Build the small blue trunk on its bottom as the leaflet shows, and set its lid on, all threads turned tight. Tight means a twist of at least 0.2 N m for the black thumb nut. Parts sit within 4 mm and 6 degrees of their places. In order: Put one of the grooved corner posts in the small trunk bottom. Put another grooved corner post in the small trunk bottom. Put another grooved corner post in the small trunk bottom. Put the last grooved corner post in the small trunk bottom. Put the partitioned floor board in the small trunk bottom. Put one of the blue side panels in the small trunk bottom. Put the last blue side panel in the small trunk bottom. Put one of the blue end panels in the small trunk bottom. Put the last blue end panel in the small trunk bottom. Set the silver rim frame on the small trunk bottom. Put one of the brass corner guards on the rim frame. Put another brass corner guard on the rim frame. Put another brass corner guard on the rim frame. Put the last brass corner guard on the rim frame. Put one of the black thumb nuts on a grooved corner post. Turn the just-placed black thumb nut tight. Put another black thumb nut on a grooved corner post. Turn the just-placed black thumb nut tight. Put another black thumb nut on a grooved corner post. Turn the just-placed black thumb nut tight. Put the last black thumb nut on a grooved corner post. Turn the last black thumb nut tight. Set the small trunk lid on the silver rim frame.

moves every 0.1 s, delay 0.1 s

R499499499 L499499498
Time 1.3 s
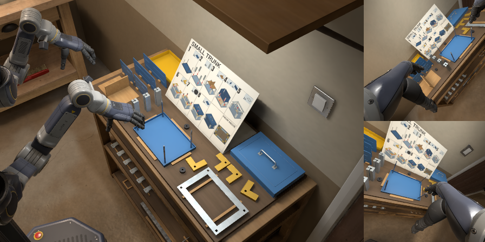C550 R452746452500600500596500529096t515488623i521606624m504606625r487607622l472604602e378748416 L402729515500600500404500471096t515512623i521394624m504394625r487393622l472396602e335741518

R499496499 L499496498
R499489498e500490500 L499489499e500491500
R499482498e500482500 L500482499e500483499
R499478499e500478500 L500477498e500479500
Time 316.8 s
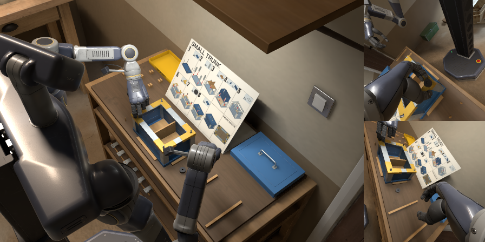C550 R520752413500600500525500597034t515522624i523571626m507572625r490540566l479539559e504756335 L456772492501600500472500596034t516478624i524429626m506429625r491460565l478460558e378708506

L497499497500490500500m500499500e490498497
L495499497500481500500
L495498497500470500500e469497488
L497499498500460500500e465496484
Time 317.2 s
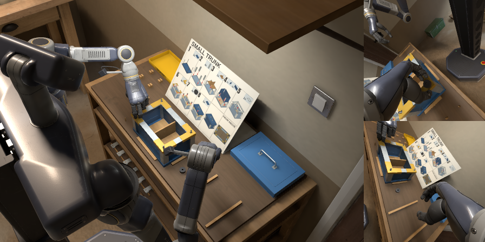C550 R520752413500600500525500597034t515522624i523571626m507572625r490540566l479539559e504756335 L455772492500600500452500588034t516478624i524429626m506429625r491460566l479461559e369707503

L498499499500457500500
L499499498500458500500e471490484
L500499498500464500500
L500499499500472500500e489483494
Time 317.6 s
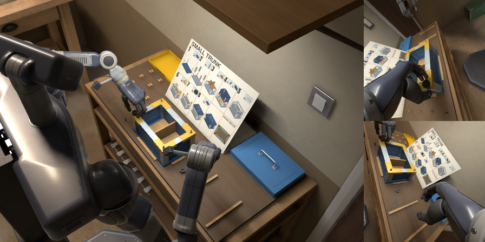C550 R520752413500600500525500597034t515522624i523571626m507572625r490540566l479539559e504756335 L454771491500600500413500549034t516478624i524429626m506429625r491460566l479461559e358705498

L500499499500484499500
hold
hold
hold
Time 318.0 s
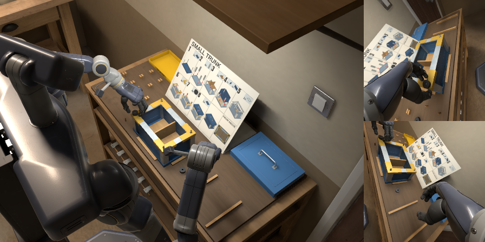C550 R520752413500600500525500597034t515522624i523571626m507572625r490540566l479539559e504756335 L455771491501600500403501524034t516478624i524429626m506429625r491460566l479461559e355700496

L500500499
L500501498501500501500t499496500i500506499m500504500
Lt499495500i500507499m500505500
Li500506500
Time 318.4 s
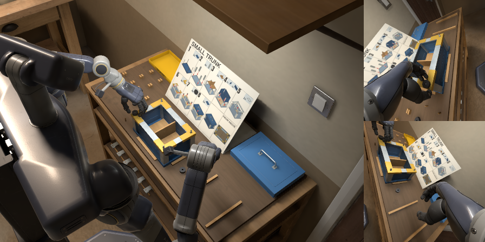C550 R520752413500600500525500597034t515522624i523571626m507572625r490540566l479539559e504756335 L455772491500600501403500524030t515476624i524432625m506430625r491460566l479461559e355700496

Lt500496500i500504500m500505500
Lt500496500i500504500m500505500
Lt500496500i500506500
Lt500496500i500501500m501500500
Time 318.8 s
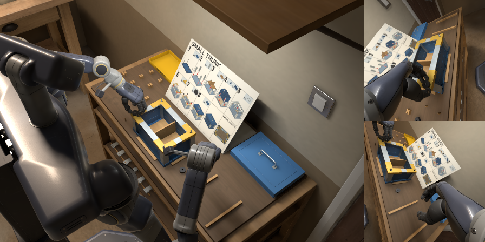C550 R520752413500600500525500597034t515522624i523571626m507572625r490540566l479539559e504756335 L455772491500600501403500524020t515471624i524437626m506435626r491460566l479461559e355700496

Lt500499500i500501500m500501500
L499500500t502486496i499507497m500508497r499500499l500500499
Lt503473489i498515494m499515493r500500497l501500497
L500500499500502500500t504465483i497519492m499519491
L499499500500508500500r500500497
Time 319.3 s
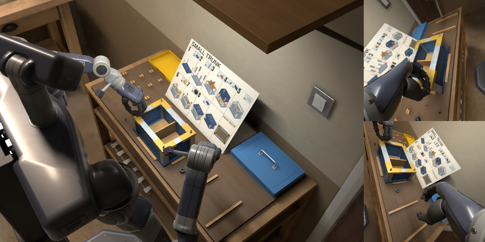C550 R520752413500600500525500597034t515522624i523571626m507572625r490540566l479539559e504756335 L455772491500600501403499524015t515468624i525439625m506437625r490460564l479461558e356700496

L499499500500516500500t504466484i496518493r500500497l501500498
L500499501500525500500m500518492l500500498
L500499502500533500500m500517492r500500497l500500498e520511512
L500499502500536500500t499467484i496520492r500500497l500500498
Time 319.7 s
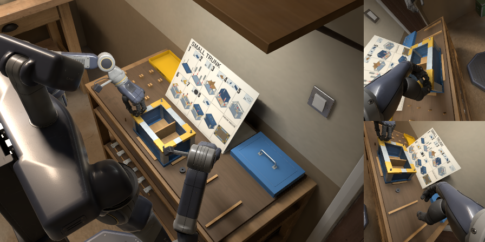C550 R520752413500600500525500597034t515522624i523571626m507572625r490540566l479539559e504756335 L455772492500600501418500558013t522466623i525437626m505440624r491460561l479461555e361705499

L500499502500536500500
L500499502500531500500t492469485i495523491m501513494r500499498l500499498e529502514
L500499502501524500500
L500499503501514500500t487470485i496525490r499499498
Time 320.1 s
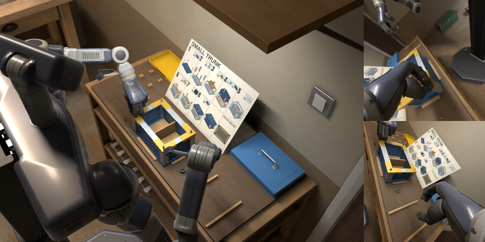C550 R520752412500600500525500597034t515522624i523571626m507572625r490540566l479539559e504756335 L455772492500600500452500588010t527464623i521435626m505442624r491460558l479460552e372708504

hold
Lt484471486r499499499l500499499
Lt482471485
L499500500500500500500
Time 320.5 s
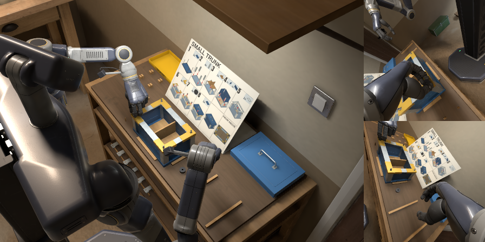C550 R520752412500600500525500597034t515522624i523571626m507572625r490540566l479539559e504756335 L455772492501600499456501590010t528464623i524436626m505442624r490459557l478459552e373708505

Lt482471485i496524490r500498499l500499499
Li496521491
Li496519492m500514493
Lt491474488i495515494m500512494
L501499502502500500500t494489497i498507498m501505498
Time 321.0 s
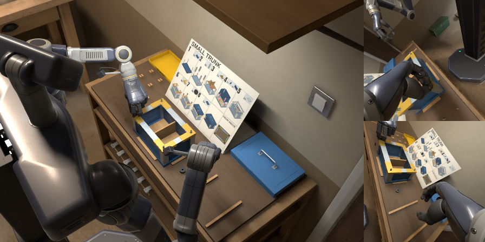C550 R520752413500600500525500597034t515522624i523571626m507572625r490540566l479539559e504756335 L455772492500600498456502590009t526464623i526439625m504441624r490457556l478458551e373708505

L501498504t500501500i501500500m501500500
L501498504502500500500t500502500i501499500m501498500
Lt499504500i500499499m500497500
Lt498504500i499498499m500497499
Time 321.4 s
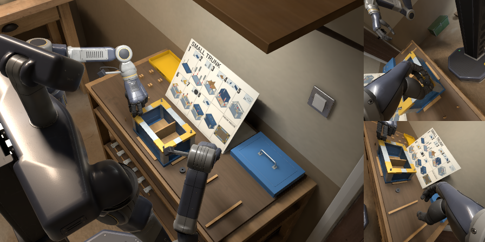C550 R520752413500600500525500597034t515522624i523571626m507572625r490540566l479539559e504756335 L455772493500600500456500590015t527466623i527434626m505437625r490457556l478458551e373708505

Lt494511501i499494499m500491500r500500503l500500502
Lt492510501i498494499m501490500r500502506l501502505
Lt491508501i498495499m501493500r500501504l501503506
Li497498500m501498501r500502505l500501503
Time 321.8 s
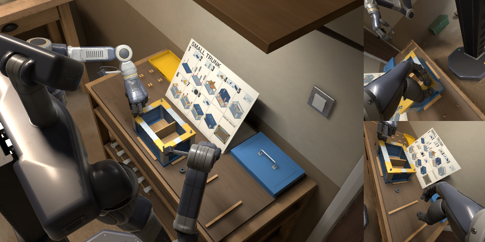C550 R520752413500600500525500597034t515522624i523571626m507572625r490540566l479539559e504756335 L455771493501600500456500590032t521476624i526428625m505429625r490458560l478459554e373707505

Lt496501500i498500500m501501500r500501505l500500502
Li499502500l500500502
L499499499i500502500m500501500r500500502
Lr500500501
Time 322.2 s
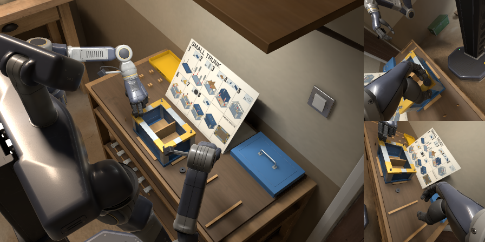C550 R520752413500600500525500597034t515522624i523571626m507572625r490540566l479539559e504756335 L455771493500600501456500590034t516477624i524428625m506429625r490460565l478460558e373707505

L500498499l501500501
L501495498
L503491498
L511486498l500501501
L520481498499499500500
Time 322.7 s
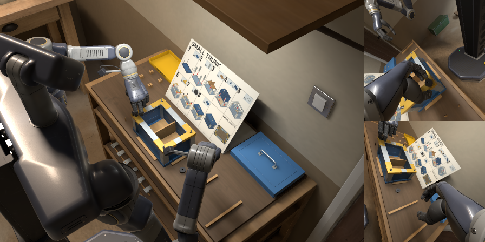C550 R520752413500600500525500597034t515522624i523571626m507572625r490540566l479539559e504756335 L457769493500600501456500590033t516477624i524429625m506429625r490460566l479460559e375706506

L531481499499498500500e528490510
L541484500500497500500e538489511
L547493501500497500500e545496509
L549502502501497500500
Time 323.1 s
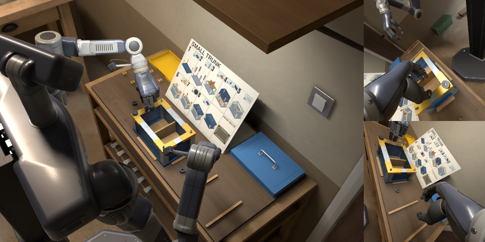C550 R520752413500600500525500597034t515522624i523571626m507572625r490540566l479539559e504756335 L472761493500600500453500588033t516477624i524429625m506429625r490460566l478461559e390703510

L550509502501497500500
L549513502501497499500e549509498
L546517502501497499500e547507495
L542521502501497499500
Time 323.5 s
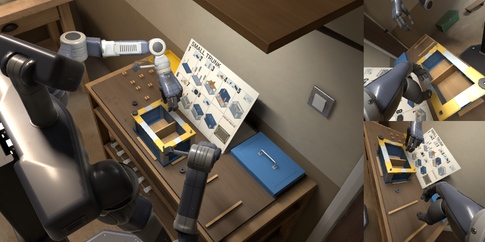C550 R520752413500600500525500597034t515522624i523571626m507572625r490540566l479539559e504756335 L495766494500600500449500586033t516477624i524429625m506429625r490460566l478461559e412706509

L533527501
L522535501500499500500
L510538501e518519489
L502536500501499499500e510517492
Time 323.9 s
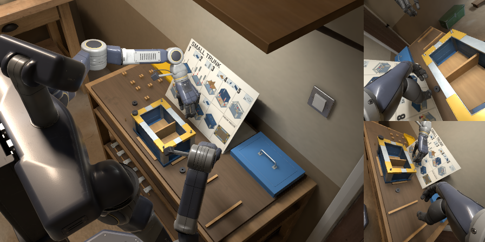C550 R520752413500600500525500597034t515522624i523571626m507572625r490540566l479539559e504756335 L508780495499600500447500585033t516477624i524429625m506429625r490460566l478461559e424714504

L499526499e505512495
L499515499e504509496
L499506500
L499501499
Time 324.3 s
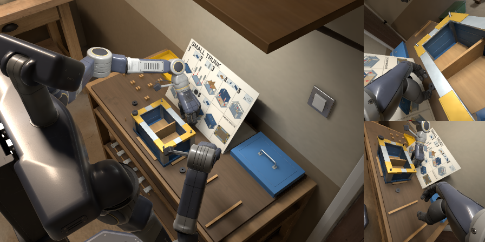C550 R520752413500600500525500597034t515522624i523571626m507572625r490540566l479539559e503756335 L508790495500600500447500584033t516477624i524429625m506429625r490460566l478461559e425717503

hold
hold
L499502500
L499505500
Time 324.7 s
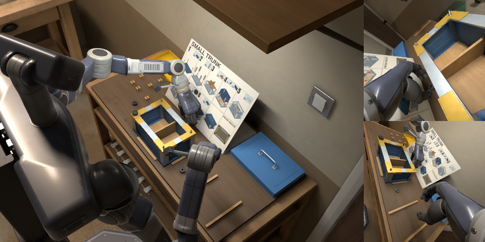C550 R520752413500600500525500597034t515522624i523571626m507572625r490540566l479539559e503756335 L508791495500600501446500584033t516477624i524429625m506429625r490460566l478461559e425718503

L499509499
L499513499
L499513499
L499511499
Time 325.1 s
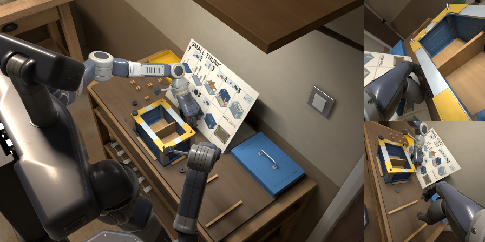C550 R520752413500600500525500597034t515522624i523571626m507572625r490540566l479539559e503756335 L508796495500600501446500584033t516477624i524429625m506429625r490460566l478461559e426721501

L499508499
L499504500
L499501499
L499500499
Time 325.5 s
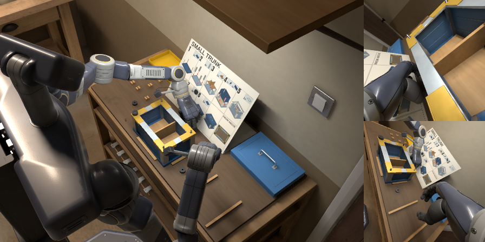C550 R520752413500600500525500597034t515522624i523571626m507572625r490540566l479539559e503756335 L508798495500600501446500584033t516477624i524429625m506429625r490460566l478461559e427723500

hold
Lt499497500i500503500m500504500
Lt499496500i500504500m500505500
Lm500505500
Lt500497500i500504500m500505500
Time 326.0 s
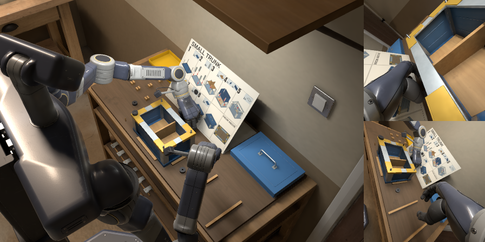C550 R520752413500600500525500597034t515522624i523571626m507572625r490540566l479539559e503756335 L508799495500600501447500584027t515474624i524432625m506433625r490460566l478461559e427723500

Lt500497500i500504500m500505500
Lt500497500m500505500
Lt500497500i500504500m500505499
Lt500501500i500504500m500500499
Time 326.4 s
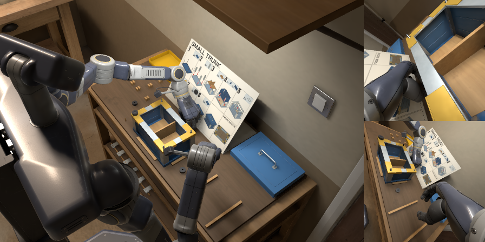C550 R520752413500600500525500597034t515522624i523571626m507572625r490540566l479539559e503756335 L508799495500600501447500584020t515472624i524436625m506437626r490460566l478461559e427723500

Li500504500
Lt500498500i499500500m500502500
Lt501492498i499500499m500504499r500500499l501499499
Lt501491498i499501499r500500497l501500497
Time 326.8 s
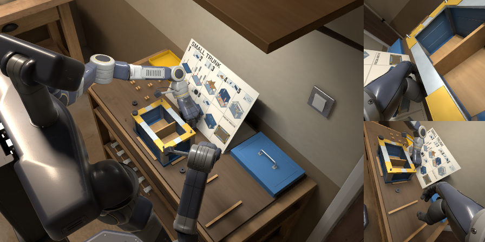C550 R520752413500600500525500597034t515522624i523571626m507572625r490540566l479539559e503756335 L508799495500600501447500584020t515473624i524438625m506438625r490460566l478461559e427723500

Li500502499
Lt500492498i500504499m500504498r500500497l501500497
L499498499m500505498r500500497l501499498
L499494499l501499498
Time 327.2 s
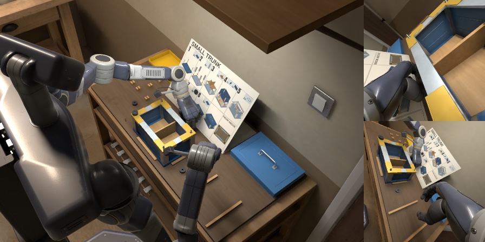C550 R520752413500600500525500597034t515522624i523571626m507572625r490540566l479539559e503756335 L508799495500600501446500584018t516471624i524437625m506438625r490460562l479461556e427723500

L499490499r500500497l500500498
L499486499l500500498e500491504
L499484499t500491498r500499497l500500498
L499489500l500499498
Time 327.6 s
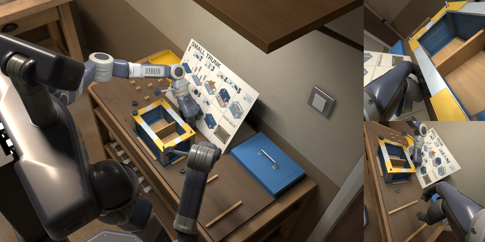C550 R520752413500600500525500597034t515522624i523571626m507572625r490540566l479539559e503756335 L508794495500600501447499585018t515471624i524438625m507438625r490460559l479460553e426719502

Lr500499498
Lm499505498r500499498l500499499
Li499504499l500499499
L500499498t500490498m500506498r499499499
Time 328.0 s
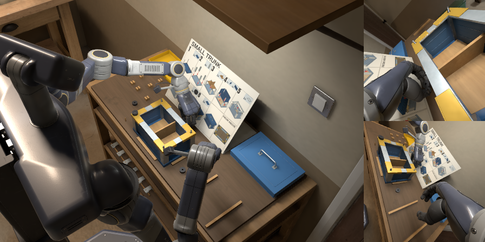C550 R520752413500600500525500597034t515522624i523571626m507572625r490540566l479539559e504756335 L508792496500600501446500584018t515471624i524438625m506438625r490459557l479459552e426719502

L501496497500497500500r499499499
L504491495500493500500
L508484491500487500500t500490497r500499499
L513478487500481500500
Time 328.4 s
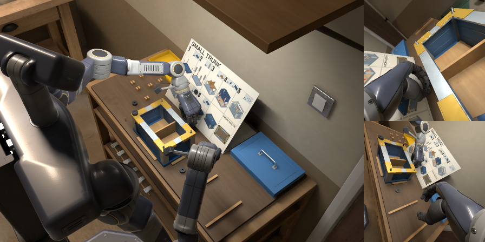C550 R520752413500600500525500597034t515522624i523571626m507572625r490540566l479539559e504756335 L510790494500600501440500580018t515471624i524438625m507439625r490458556l478459551e424717504

L517471485500475500500e496477508
L520467482500472500500i499505499e500467508
L520467480500470500500
L518468479500470500500
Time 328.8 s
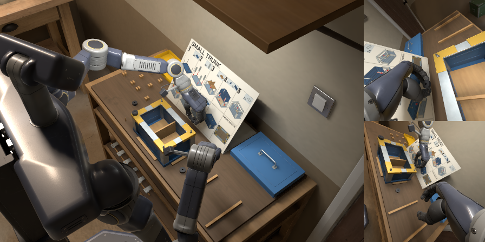C550 R520752413500600500525500597034t515522624i523571626m507572625r490540566l479539559e504757335 L518777487499600501414499551017t515471624i524438625m507439625r490457556l478459551e423704507

L510474481500473500500e517445495
L502482482500475501500
L496488483500477500500
L491494483500479500500e514459484
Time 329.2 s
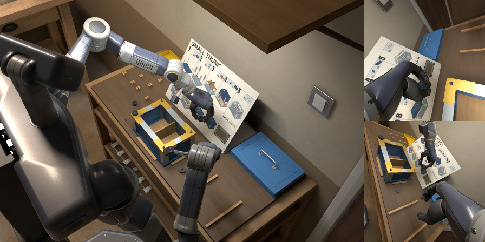C550 R520752413500600500525500597034t515522624i523571626m507572625r490540566l479539559e504756335 L522767479498600501401498514017t515471624i523438625m507439625r490457556l478459551e430679503

L487497484500480500500e509476489
L485498484500480500500e504493496
L483498483500480500500
L484499484500481500500
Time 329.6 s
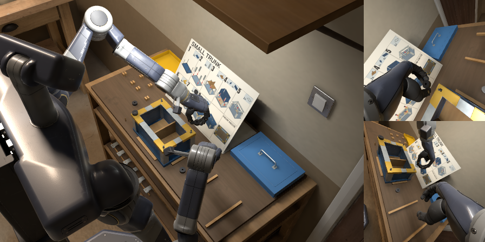C550 R520752412500600500525500597034t515522624i523571626m507572625r490540566l479539559e503756335 L516766472498600501401498484017t515471624i523438625m507439625r490457556l478459551e432673500

L489499489500486500500
L494499493500492500500
hold
hold
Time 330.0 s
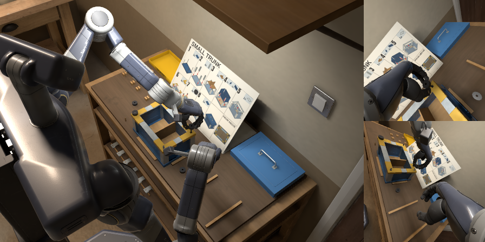C550 R520752412500600500525500597034t515522624i523571626m507572625r490540566l479539559e503756335 L512766468498600501406498467017t515471624i523438625m507439625r490457556l478459551e434673499

hold
hold
L498500500500498500500
L498501500500496499500
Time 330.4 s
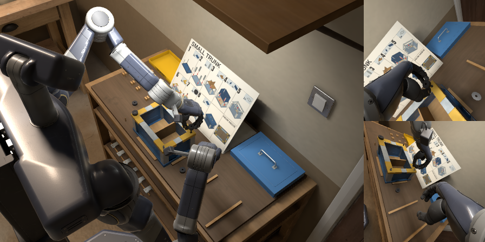C550 R520752413500600500525500597034t515522624i523571626m507572625r490540566l479539559e503756335 L512766468498600501406498465017t515471624i523438625m507439625r490457556l478459551e434674499

L499501499500495498500
L499501500500495497500e502501499
L499502500500496498500
L499503499
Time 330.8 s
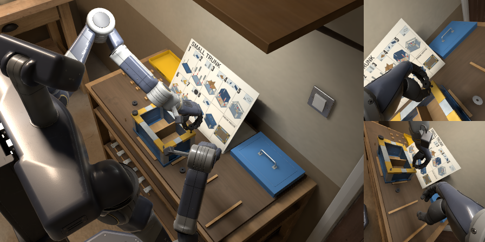C550 R520752413500600500525500597034t515522624i523571626m507572625r490540566l479539559e504756335 L512767468501600501409501459017t515471624i523438625m507439625r490457556l478459551e434674499

L499504499
L498504500
L498503500t499490498i500504499m499507497
L499503500
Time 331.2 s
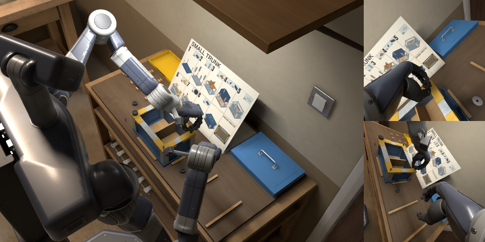C550 R520752413500600500525500597034t515522624i523571626m507572625r490540566l479539559e504756335 L512769468501600500409501459017t515471624i524438625m507439625r490457556l478459551e435676499

L499504500
L499504499
L499504499
L499503500
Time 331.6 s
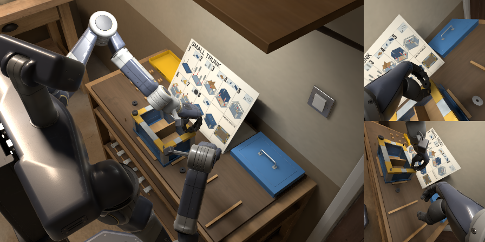C550 R520752413500600500525500597034t515522624i523571626m507572625r490540566l479539559e504756335 L512770468501600500409501459017t515471624i524438625m506439625r490457556l478459551e435677499

L499502500
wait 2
Lt500491498m500506498
Lt500496499i500501499m500503499
Lt500501500i500499500m500499500
Lt500502500i500498500m500498500
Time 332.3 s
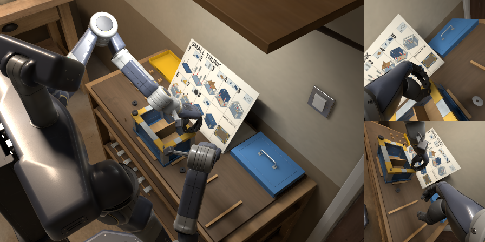C550 R520752412500600500525500597034t515522624i523571626m507572625r490540566l479539559e504756335 L512771468501600501409501459017t514471624i524438625m506439625r490457556l478459551e436678500

Lt500503500i500497500m500497500
Lt500504500i500496500m500496500
Lt500508500i500490500m500490500r500501502l500501502
Lt501513500i500485500m500484500r500502506l500502505
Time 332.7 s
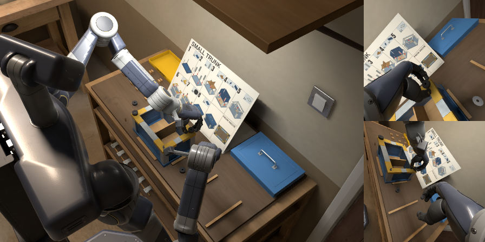C550 R520752413500600500525500597034t515522624i523571626m507572625r490540566l479539559e504756335 L512771468501600500409501459026t514475625i524434625m506435625r490457556l478459551e436679500

Lr500501505l500501504
Lr500501503
Lt500502500r500500502l501500502
Lr500500502
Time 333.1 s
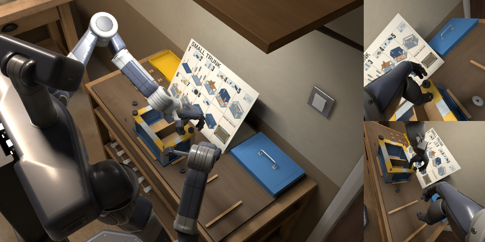C550 R520752413500600500525500597034t515522624i523571626m507572625r490540566l479539559e504756335 L512771468501600500409501459052t515487625i524420625m506420625r490459562l478460556e436679500

Lr500500502l500500502
L505498506r500500502l500500502
L514497515500499501500r500500502
L515498517500498501500r500500502e505499497
L510499512500498500500l501500501e505500497
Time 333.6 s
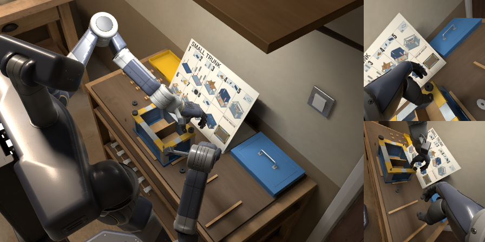C550 R520752413500600500525500597034t515522624i523571626m507572625r490540566l479539559e504756335 L516771472500600500409500457054t515489625i524420625m506420625r490459564l478460558e437678499

L510499508500498500500r500501501e506502497
L512499503500498500500t501493499r500501501e508503496
L513499497500498499500t503493499l500501501e510504495
L511500491500498499500t505493500e511504494
